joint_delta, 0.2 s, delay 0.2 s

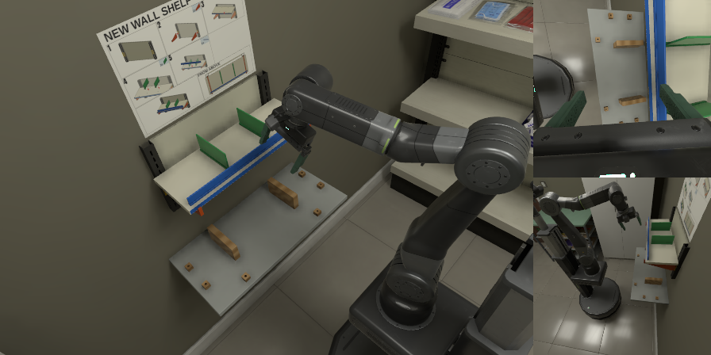R joints -16 -1 79 9 80 -76, 443 79 1201, 33 25 -91, 94 0 34, 107. Torso joints 377. Base. Camera -109 535 1858, 56 -41 -72, -68 -72 -13

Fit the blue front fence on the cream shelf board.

R492480518495488505503 B500500500
